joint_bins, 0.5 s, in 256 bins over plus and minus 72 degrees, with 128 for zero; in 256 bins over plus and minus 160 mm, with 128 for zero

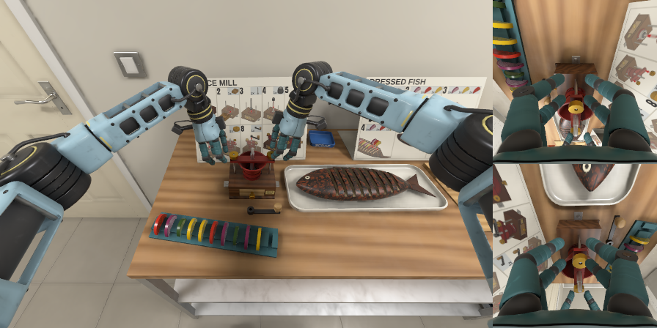R joints 97 25 -96 67 -74 81 41, 577 -99 152, 0 21 -98, -100 0 0, 29, tips 19 -22 131, 19 23 131, -19 24 131, -19 -22 131. L joints 82 23 -72 71 -94 92 46, 565 82 145, 0 -21 -98, 100 0 0, 28, tips 18 22 131, 19 -22 131, -19 -22 131, -19 22 131. Torso joints 712. Base. Head 0 46. Camera 134 0 553, 69 0 -72, 0 -100 0

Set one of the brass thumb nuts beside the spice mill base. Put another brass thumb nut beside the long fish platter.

128 132 128 135 127 127 131 63 128 128 128 128 128 128 128 128 128 128 128 128 128 129 128 129 128 128 129 63 128 128 128 128 128 128 128 128 128 128 128 128 128 128 128 128 128 128
